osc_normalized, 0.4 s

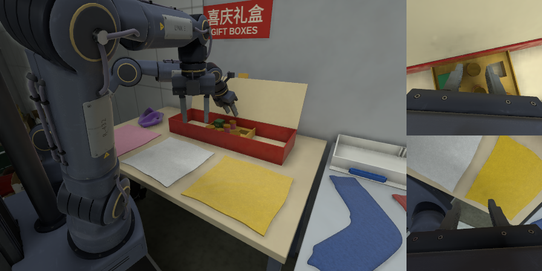R 358 -201 223, 0 0 -100, 70 -72 0, 50. L 710 -56 114, 53 -6 -85, -12 -99 0, 42. Base. Camera -6 -614 433, 62 65 -44, 72 -70 -3

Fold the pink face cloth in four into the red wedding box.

[-0.012, 0.097, -0.046, 0.002, 0.003, 0.101, 0.09, -0.283, 0.304, 0.162, 0.044, 0.096, -0.142, 0.19, 0.000, 0.000, 0.000]
